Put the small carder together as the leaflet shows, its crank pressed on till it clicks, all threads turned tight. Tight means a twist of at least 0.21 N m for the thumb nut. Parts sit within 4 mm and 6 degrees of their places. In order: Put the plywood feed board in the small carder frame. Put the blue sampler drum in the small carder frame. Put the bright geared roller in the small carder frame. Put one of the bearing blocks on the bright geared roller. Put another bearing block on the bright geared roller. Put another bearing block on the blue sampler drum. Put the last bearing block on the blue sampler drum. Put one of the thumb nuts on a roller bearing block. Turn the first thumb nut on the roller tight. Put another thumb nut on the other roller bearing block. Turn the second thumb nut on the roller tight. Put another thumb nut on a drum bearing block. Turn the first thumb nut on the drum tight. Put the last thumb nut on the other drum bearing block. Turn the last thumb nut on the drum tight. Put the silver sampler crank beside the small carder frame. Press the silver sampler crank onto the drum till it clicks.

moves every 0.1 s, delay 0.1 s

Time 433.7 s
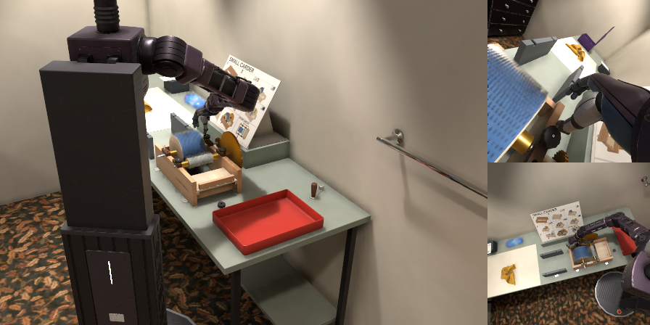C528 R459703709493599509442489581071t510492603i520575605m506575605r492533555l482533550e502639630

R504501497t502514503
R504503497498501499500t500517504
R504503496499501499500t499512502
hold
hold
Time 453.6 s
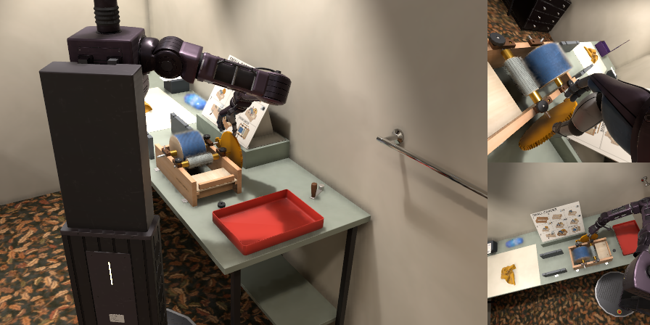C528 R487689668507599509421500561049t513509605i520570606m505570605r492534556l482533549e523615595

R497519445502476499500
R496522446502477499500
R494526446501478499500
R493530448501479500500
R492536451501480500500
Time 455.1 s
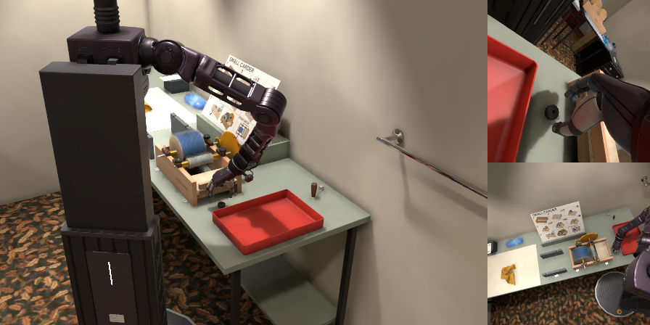C528 R482728622499598518400500495049t513509605i520570606m505570605r492534556l482533549e517629583

hold
R499500501
R500500502
hold
hold
R499500501
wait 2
R498504500t500506500i500496500m500495500
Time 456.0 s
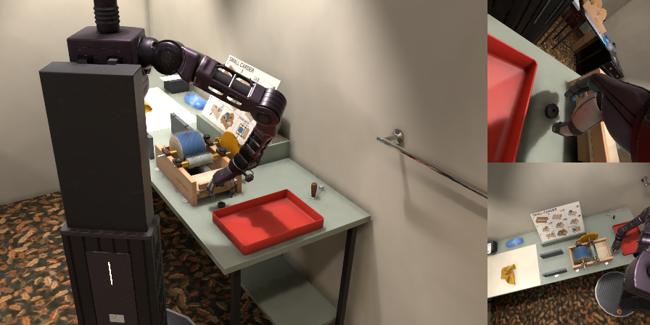C528 R482728622499598518400500495049t513509605i520570606m505570605r492534556l482533549e517630583

R498509499e497507502
R498513499i500496500m500495500
R499515500t500505500i500495500m500495500
R498514500t500504500i500495500m500495500
R498512500t500504500i500494500m500495500
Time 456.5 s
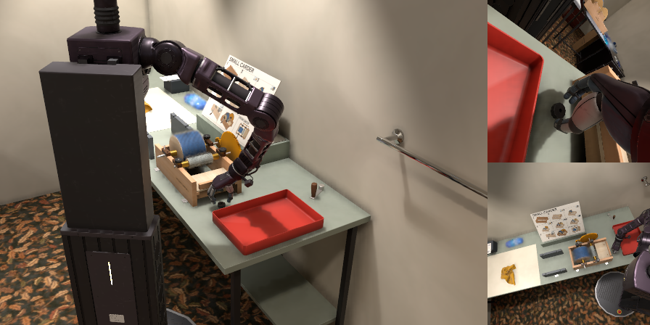C528 R482734622499598518400500495034t513516605i520563606m505563605r492534556l482533549e515635584

R499508500t500505500i500494500m500495500
R500506500t500505500i500494500m500495500
Rt500505500i500494500m500495500
Rt500505500i500494500m500494500
Rt500503499i500498499m500498499
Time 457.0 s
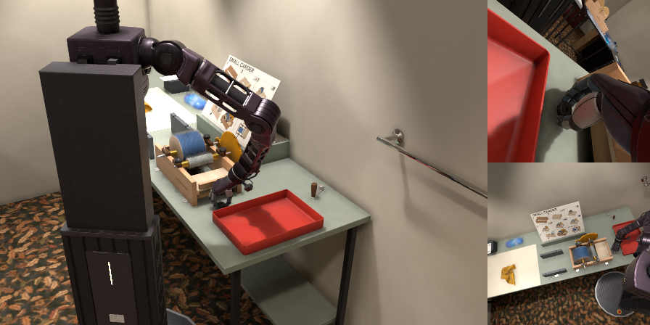C528 R482736622499598518400500495023t513520605i520556606m505556606r492534556l482533549e513637584

Rt501510497i500496498m500497498r500500498
Rt501516495i499495498m500495497l501500498
Rt501517495i499493498m500493497r500500497
Rt501515496
R498497501i499492498m500492497r500500498l501500498
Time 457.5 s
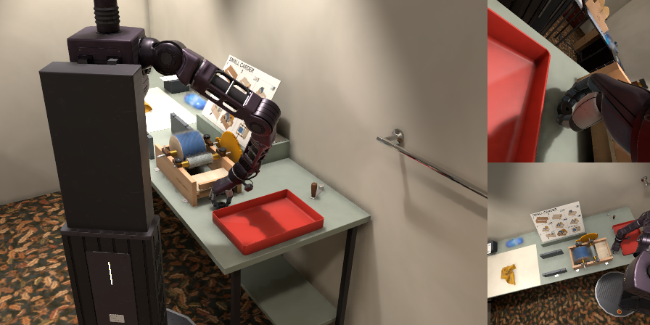C528 R482736622499598518400500495021t513523604i520556605m505557605r492534553l482533548e513637584

R498493501r500500498
R501483499r500500498l500500498
R505470497
R511457496500501500500r500500498l500500498
R514447498
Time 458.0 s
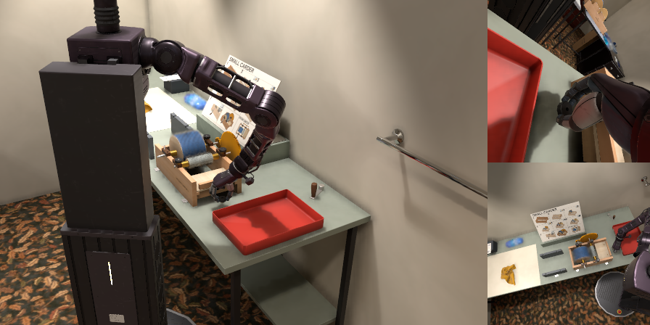C528 R484725621499598518400500496021t513522604i520555605m506556605r492534551l482533545e519626583

R514442504
R512441513499501500500r500501498l500501499
R509448524
R505459536500502500500
R501474539
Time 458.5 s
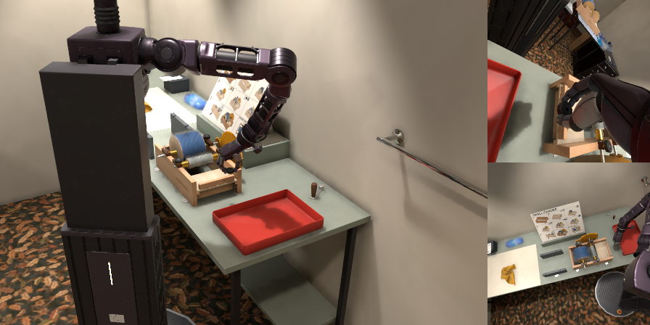C528 R490700628500599517400501498021t513522604i520555605m506556605r492534548l482534544e525600592

R499488533
R498498520500501500500t502515496r500501499l500501499
R498501509
hold
hold
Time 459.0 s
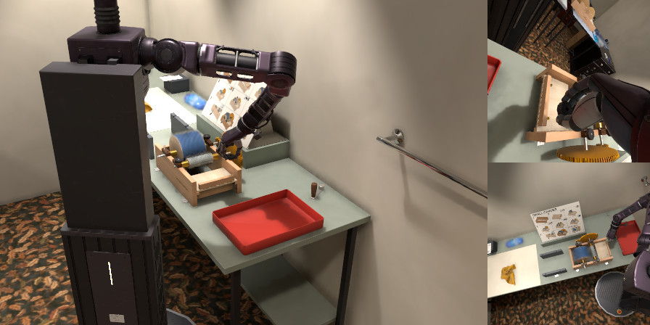C528 R489697638500598517400501499021t513522604i520555605m506556605r492535547l482535543e525605590

hold
hold
hold
R498500500
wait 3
B501502500
B503510500
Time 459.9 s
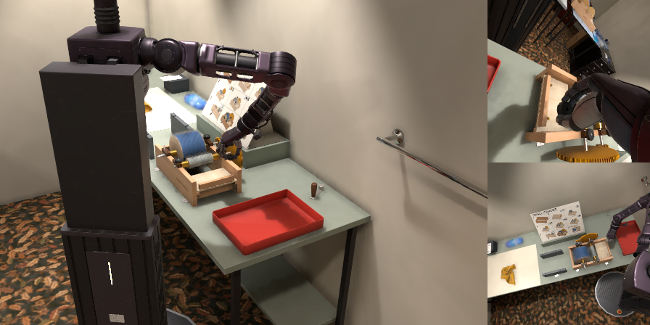C528 R489697638500598518400501499021t513522604i520555605m506556605r492535547l482535543e524605591

B507520500
B511531500
B514541500
B517549500
B519556500
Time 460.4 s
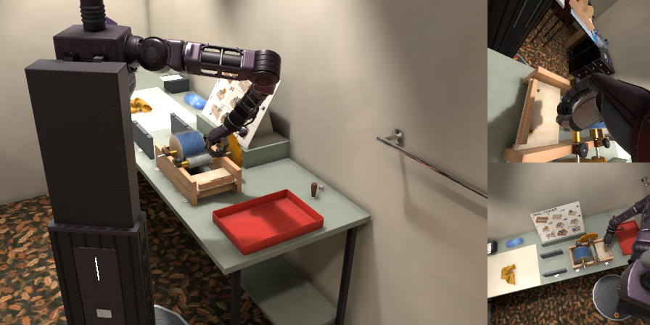C528 R472697645500598518400501499021t513522604i520555605m506556605r492535547l482535543e508604598

B521561501
B522564501
B523566500
B522564500
B521562500
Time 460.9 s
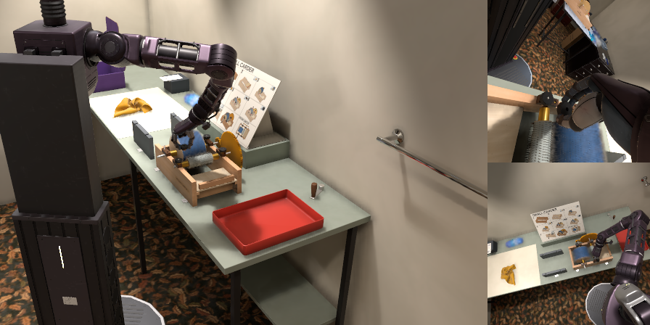C528 R440697659501598517400501499021t513522604i520555605m506556605r492535547l482535543e476605612

B520558500
B518552500
B516544500
B512535500
B509525500
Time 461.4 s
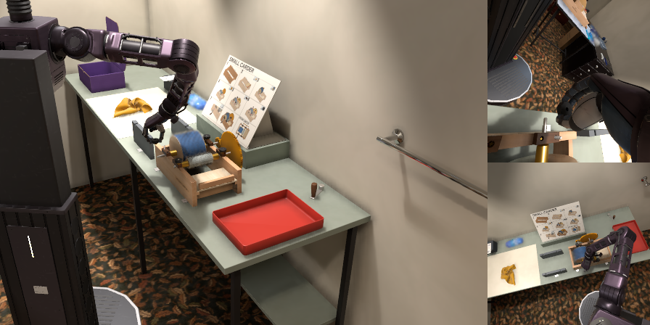C528 R415697670501598517400501499021t513522604i520555605m506556605r492535547l482535543e451605623

B505514500
hold
hold
hold
hold
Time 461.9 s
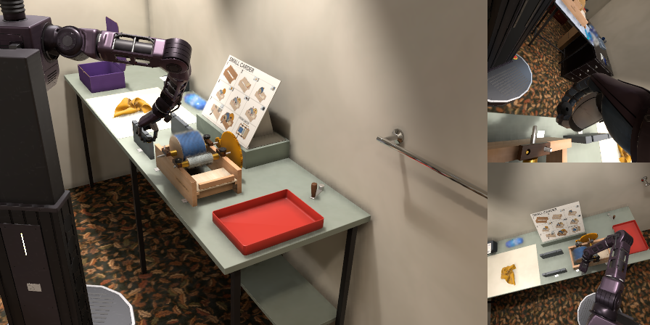C528 R412697671500598518400500499021t513522604i520555605m506556605r492535547l482535543e447605624

hold
hold
hold
hold
hold
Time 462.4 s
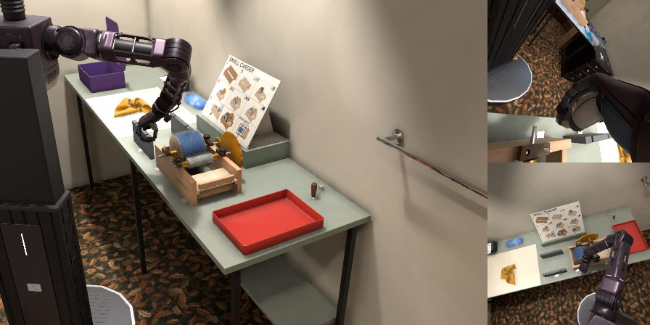C528 R412697671500598518400501499021t513522604i520555605m506556605r492535547l482535543e447605624

hold
R505495506
R513492513
R527500520
R535511522
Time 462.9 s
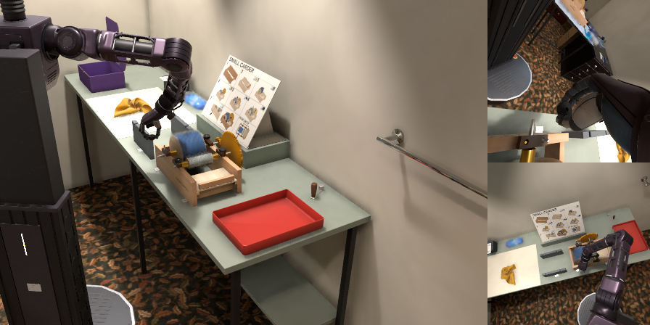C528 R417695676500598518400501499021t513522604i520555605m506556605r492535547l482535543e447607624

R527518515
R512517507500500500500
R502511502
hold
hold
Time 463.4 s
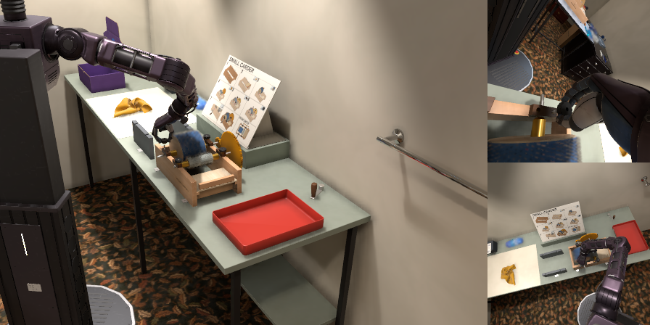C528 R425702680500598518400500499021t513522604i520555605m506556605r492535547l482535543e445619623

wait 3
R500499500
hold
hold
R499500500
hold
hold
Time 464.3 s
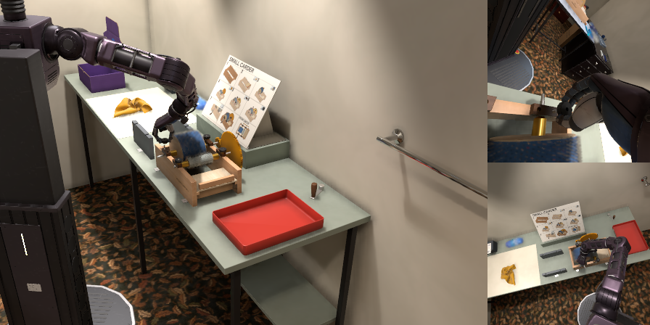C528 R425702680500598518400500499021t513522604i520555605m506556605r492535547l482535543e445619623

R499501500
R498503500
hold
hold
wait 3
R498501501
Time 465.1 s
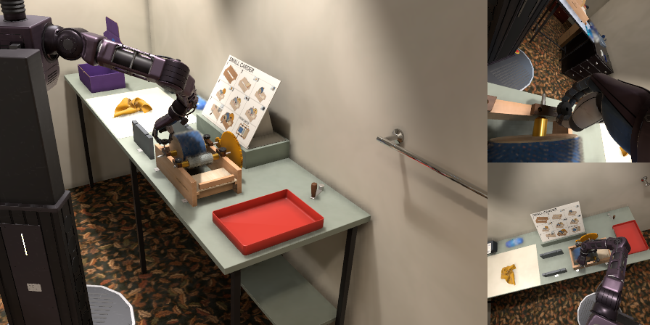C528 R425703680500598518400500499021t513522604i520555605m506556605r492535547l482535543e444620623

R498503501
R497504501
R498503501
R499502501
hold
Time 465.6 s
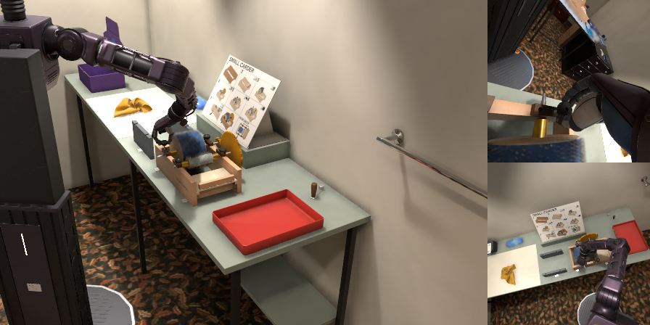C528 R424704680500598518400500499021t513522604i520555605m506556605r492535547l482535543e444622623

R499501500
hold
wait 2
R499501500
R499503500
R499504500
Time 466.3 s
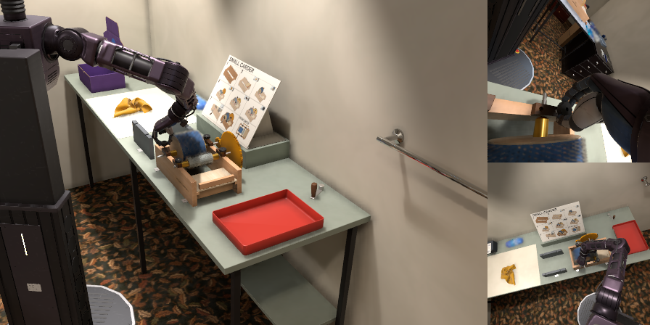C528 R424705680500598518400500499021t513522604i520555605m506556605r492535547l482535543e443623623

R499504500
hold
hold
hold
Rt501508498i499496499m500496499
Rt499500500i500499500m500499500
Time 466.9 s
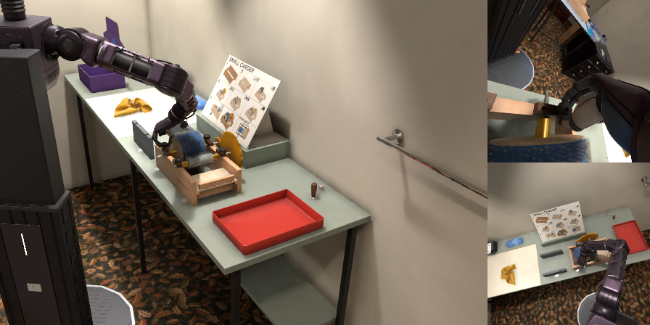C528 R424706680500598518400500499021t513522604i520555605m506556605r492535547l482535543e443624623

Rt500498500i500502500m500502500
Rt500496500i500504500m500504500
Rt500490500i500511500m500511500r500500501l500500501
Rt500479500i500522500m500522500l501498502
Rt500482500i500519500m500518500r500499505l500498504
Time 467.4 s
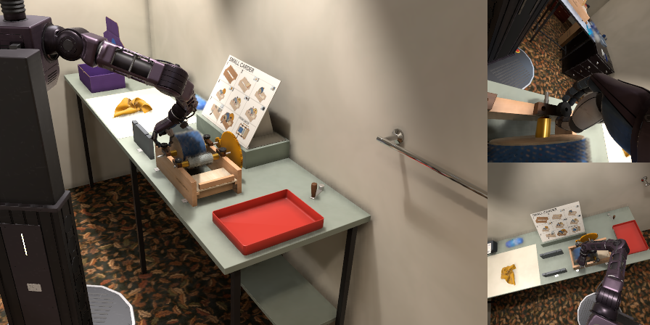C528 R424706680500598518400500499036t513515605i520563606m506564605r492535548l482535543e443624623

Rr500499504l500499503
Rl500499502
Rr500500502l500500504
R499499501498500501500
R498497501496499502500t499498500r500500502
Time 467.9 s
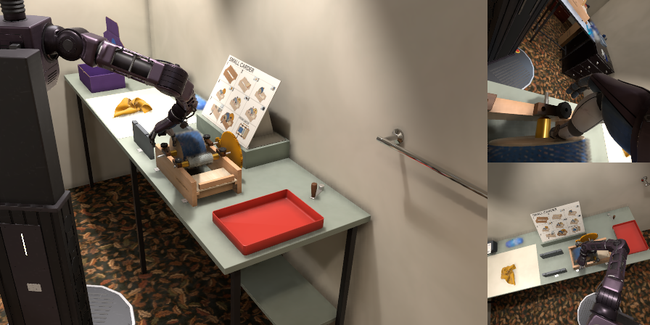C528 R424706680500598517400500499065t514501605i520579605m506579605r492534552l482533548e443624623

R495497502493496503500
R491498501490494504500t498497499r500500502
R490500501489494505500t499499499
R492502501490495504500
R495502501494497502500t500501500e496508511
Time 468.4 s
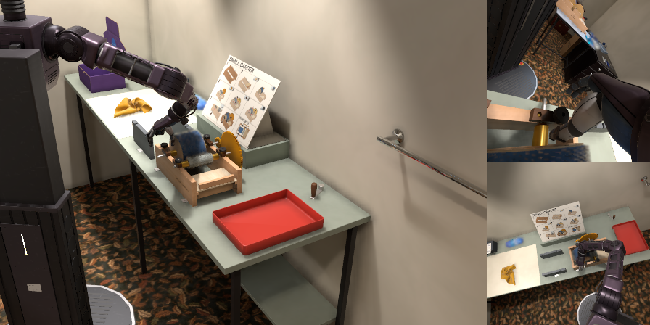C528 R421706680493600503401493492067t512499604i520579605m506579605r492534555l482533550e440630628

Re499502506
hold
hold
R492499492
R485499486
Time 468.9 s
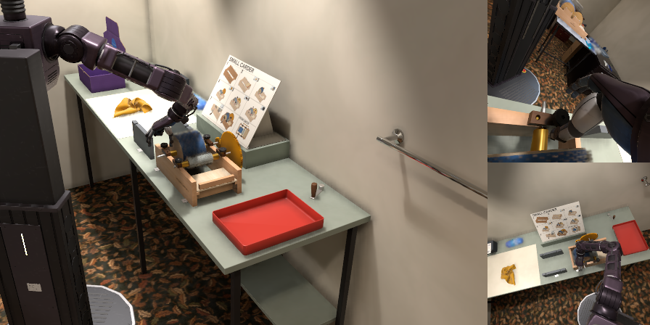C528 R421706680492600499401492491067t512500604i520579605m506579605r492534555l482533550e440630629

R480499486
R478500493
R479500505t500504501
R484500514
R493499521t496505501
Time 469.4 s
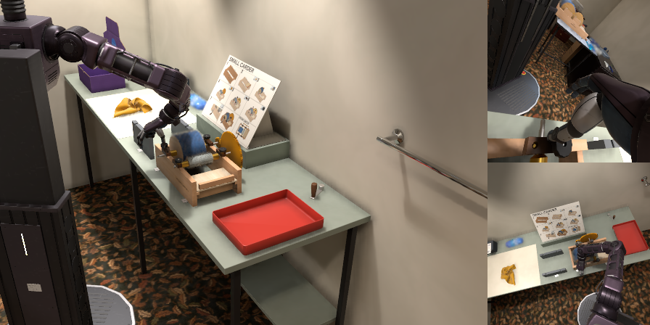C528 R412706676492600499401492491070t518497604i520579605m506579605r492534555l482533550e441630627

R503500522500499501500t491504500
R514500517t489500500
R521501509t490494499e500499510
R521501497t494490499e505489504
R516500486t499489499
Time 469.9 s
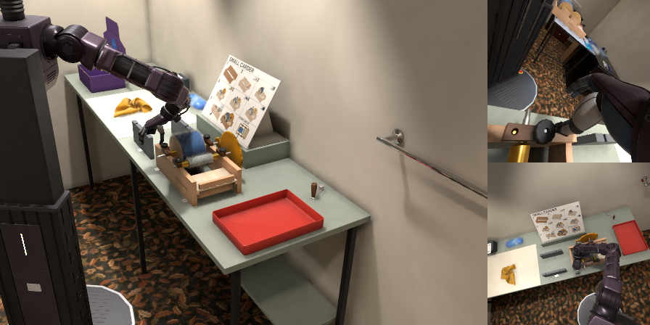C528 R416706683491600499401491490060t508507605i520579605m506579605r492534555l482533550e440631632

R505499480500500499500t502492499
R494499480t505495499
R484499486t506498500
R480500495t506502501
R480500505t504504501
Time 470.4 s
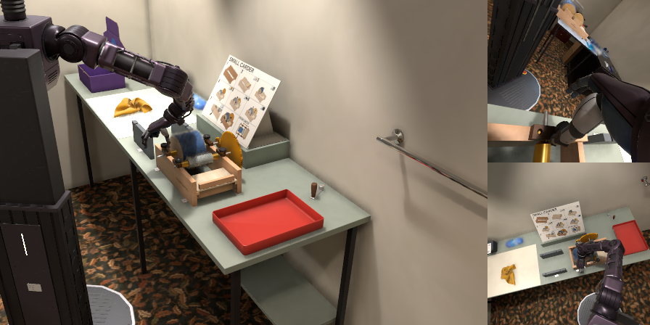C528 R416706675492600499401492490073t512493603i520579605m506579605r492534555l482533550e442626628

R483500514t501506501
R492500520t497507501
R502500522t493507501
R513500519t488506501
R520501512t485499500
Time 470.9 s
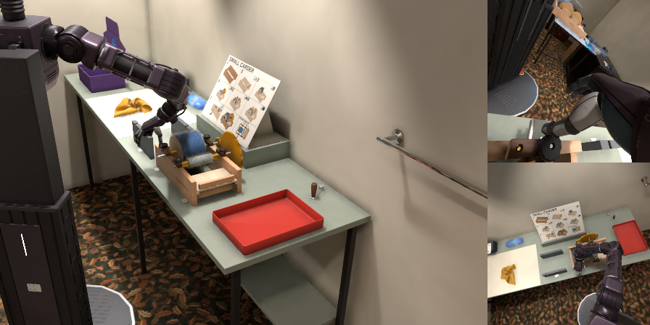C528 R411706681491600499401491491059t525507605i520579605m506579605r492534555l482533550e440631632

R522502500t486490499
R519502489t489482498
R510502481t496478498
R498501478t503481499
R486499483t508489500
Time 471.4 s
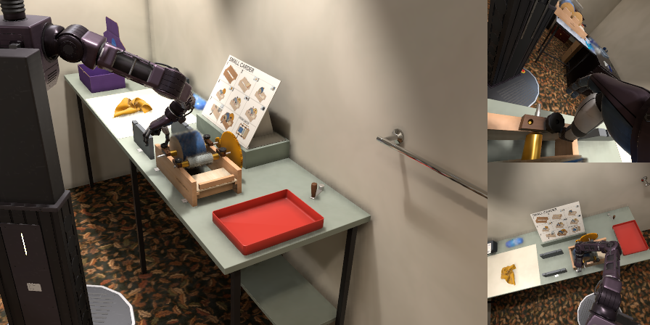C528 R418707679491600499401491490068t500498602i520579605m506579605r492534555l482533550e441628629

R479499493t510496501
R479499505t510502501
R482500514t506507501
R492500520t500509501
R502500523t495509501
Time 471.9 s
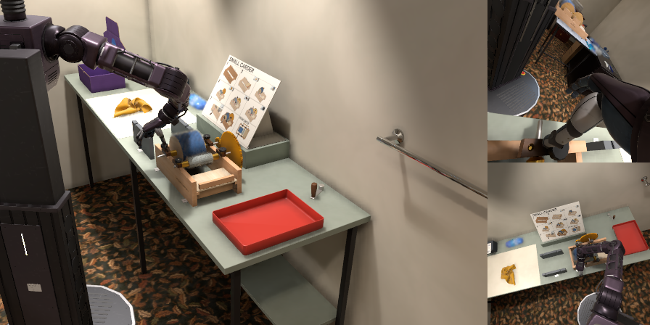C528 R411706677492600499401492491076t523491602i520579605m506579605r492534555l482533550e441629629

R512500519t490509502
R518500513t484507502
R518500504
R515501496t478496501
R506501488t479496501
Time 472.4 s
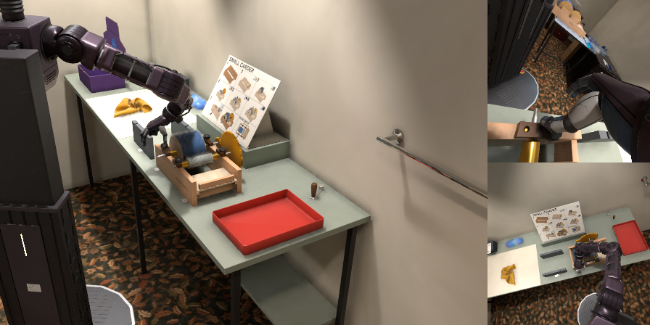C528 R417706680492600499401492492063t528503604i520579605m506579605r492534555l482533550e440630631

R495500484t481499500
R485499488t482501499
R480500495t486503499e502496499
R479500506t490507499
R482499516t491511500
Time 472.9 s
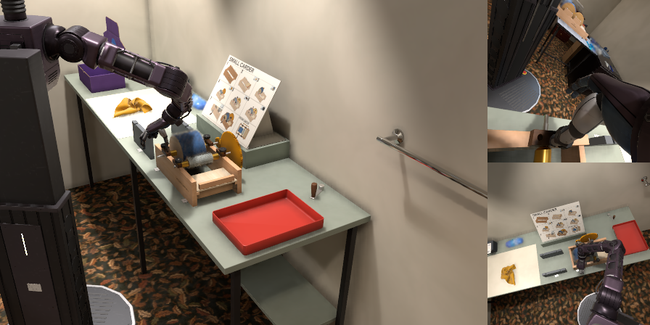C528 R414707675492600499401492491074t510493603i520579605m506579605r492534555l482533550e442627628

R490499524t490512500
R501500527t485511499
R514501520t487503498
R520501507t503497500
R518500494t510494501
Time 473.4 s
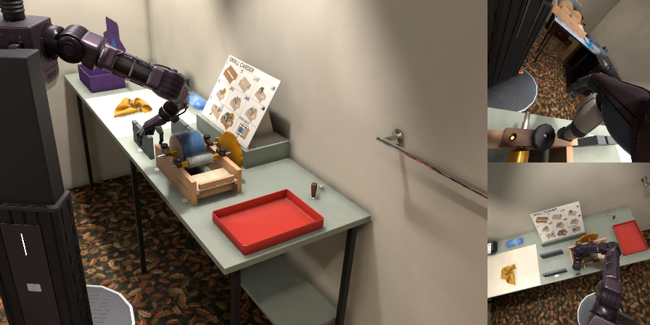C528 R414707684491600499401491491060t501506603i520579605m506579605r492534555l482533550e440631633

R513499486
R503499481t507496501
R494500481t507499501
R485500485t508501501
R479500493t507505501
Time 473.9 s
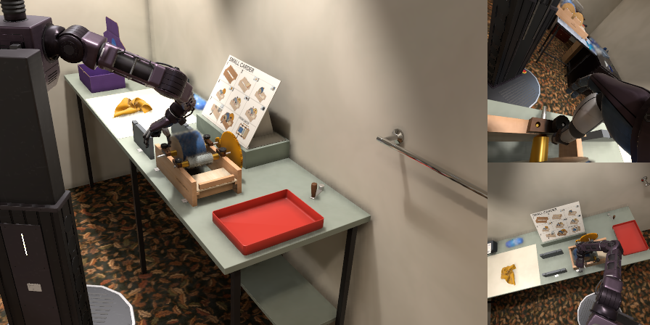C528 R418707677492600499401492490071t510495604i520579605m506579605r492534555l482533550e442627628

R479499504t504506501
R484499514t501506501
R494500520t498504501
R504501521t494502500
R514501515t493498500
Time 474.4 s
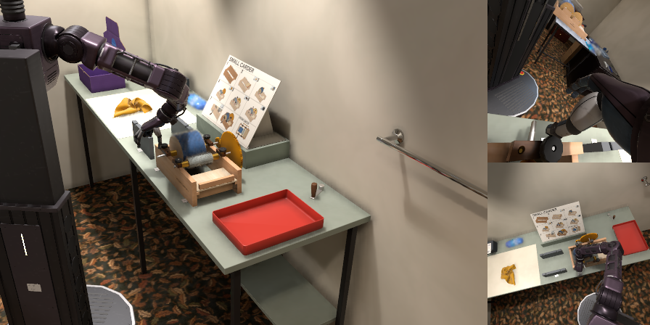C528 R411707680491600499401491491060t520506606i520579605m506579605r492534555l482533550e440631631

R521501508t491493499
R524501496t493488499
R523501488t498484498
R515500487t502486498
Rt504493499
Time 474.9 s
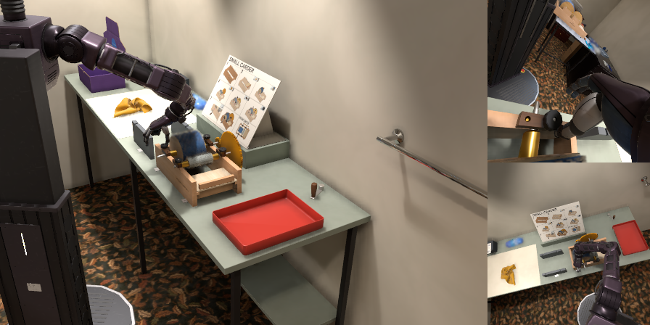C528 R420707681491600499401491490067t508500604i520579605m506579605r492534555l482533550e440630631

Rt503500500
Rt502504501
hold
R496500496
R490499488
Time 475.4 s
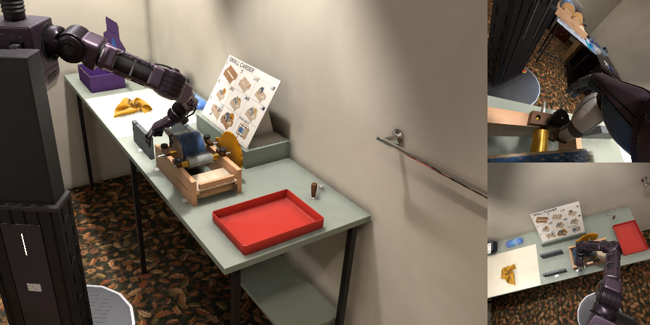C528 R420707680491600499401491490067t512499604i520579605m506579605r492534555l482533550e441630630

R483499485
R479499489
R478500500
R481500510t499505501
R488500518
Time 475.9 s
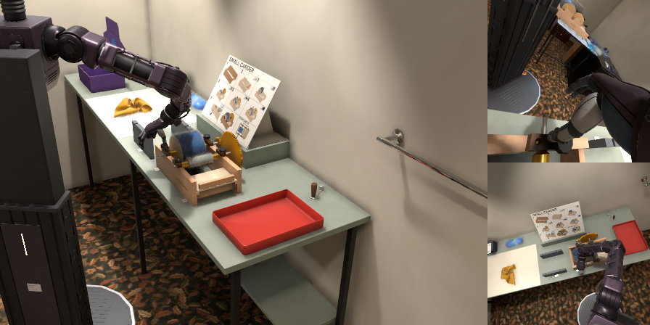C528 R413707676492600499401492490071t517496604i520579605m506579605r492534555l482533550e441628628

R498499522t493506501
R509500521t491502500
R518500514t490497499
R521501502t493493498
R519500491t497490498
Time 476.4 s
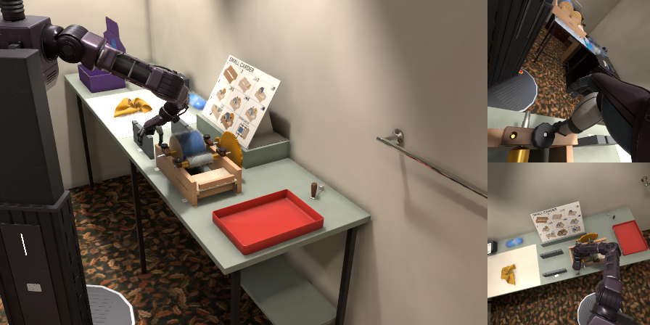C528 R414707683491600499401491490058t509508605i520579605m506579605r492534555l482533550e439632632

R511500483t501491499
R500499479t505492500
R489500482t507496500
R482500488t508500501e503492495
R479499499t507503501
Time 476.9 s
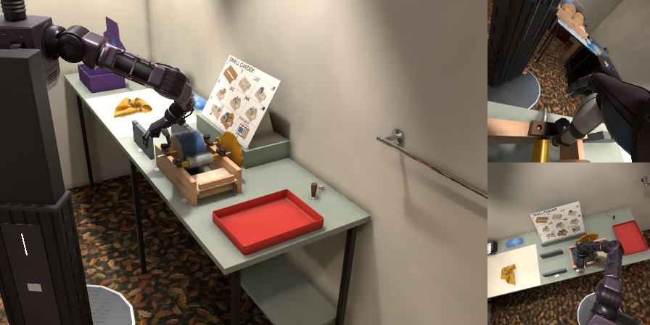C528 R417707676492600499401492490073t510493603i520579605m506579605r492534555l482533550e442627628

R480499510t503505501
R487500518t500507501
R498500522t495508501
R508500521t490507501
R517500515t486502501
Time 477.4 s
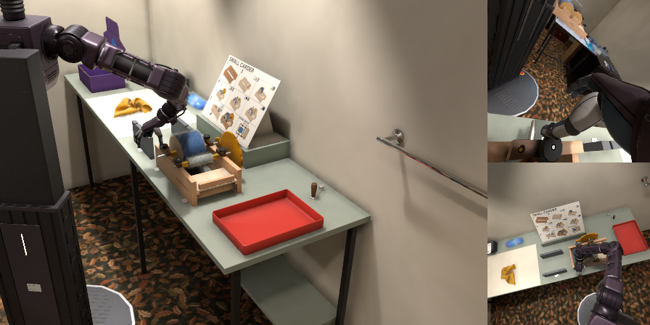C528 R411707680491600499401491491061t526505604i520579605m506579605r492534555l482533550e440631631

R523501505t485493500
R526502494t487485499
R522502488t494479498
R512501490t501480498
Rt505482498
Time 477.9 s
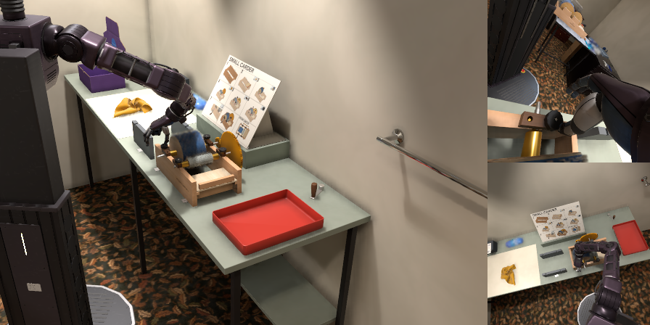C528 R420707680491600499401491490063t505503604i520579605m506579605r492534555l482533550e440630631

Rt506498500
Rt505504501
Rt504507502
Rt502504501
R496500495
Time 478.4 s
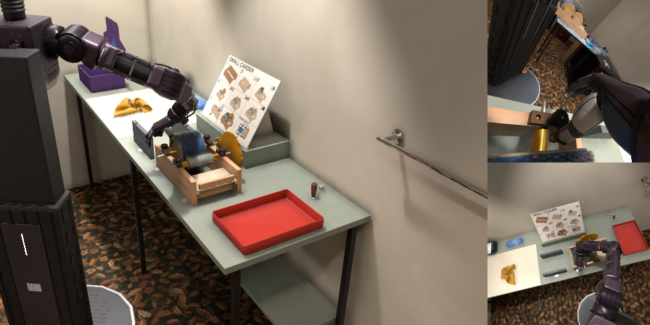C528 R420707680491600499401491490068t512499604i520579605m506579605r492534555l482533550e440630631

R489500487
R483500485
R479500489
R478499500
R480499510t499504501
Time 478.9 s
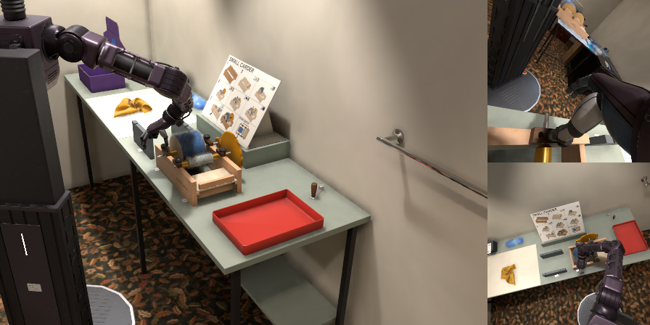C528 R414707675492600499401492490069t514498604i520579605m506579605r492534555l482533550e441627628

R488499518
R499500523t494503500
R510500520t493500500
R519500512t493496499
R523500501t496493499
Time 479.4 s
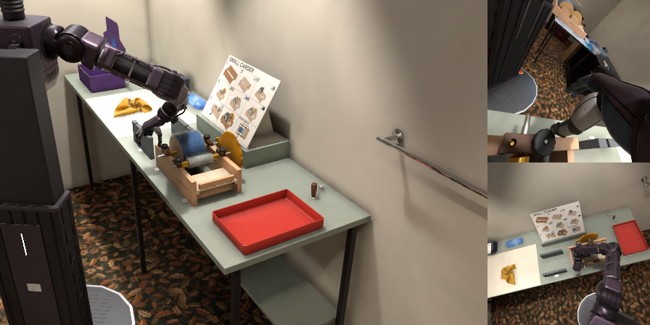C528 R412707683491600499401491490060t511506605i520579605m506579605r492534555l482533550e439632632

R522500490t500492499
R516500487t502494499
Rt503497500
R501499498t503500500
Rt502502500
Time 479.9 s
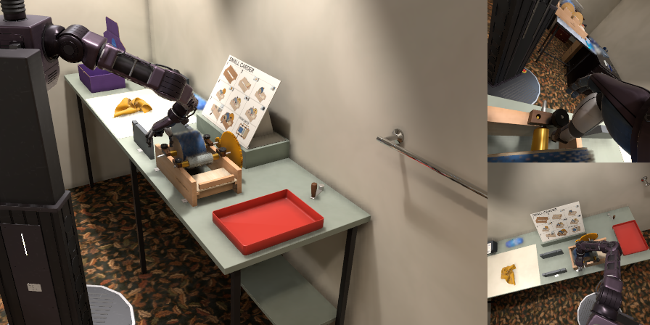C528 R421707680491600499401491490069t510498604i520579605m506579605r492534555l482533550e440630631

R499500500t502502500
hold
R499499499503499500500
R500497499507497499500
R503496498512496498500
